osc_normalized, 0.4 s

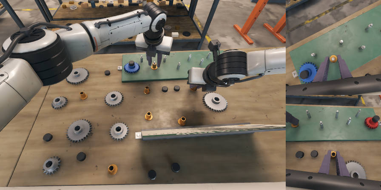R 517 -227 854, 50 -6 -86, -12 -99 0, 17. L 643 -63 869, 33 -10 -94, -30 -96 0, 30. Base. Camera 144 -1 1303, 59 -1 -81, -1 -100 0

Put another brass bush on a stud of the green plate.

[0.194, -0.115, 0.344, 0.000, 0.000, 0.000, 1.00, -0.230, 0.071, 0.191, -0.037, -0.150, 0.000, 0.34, 0.000, 0.000, 0.000]
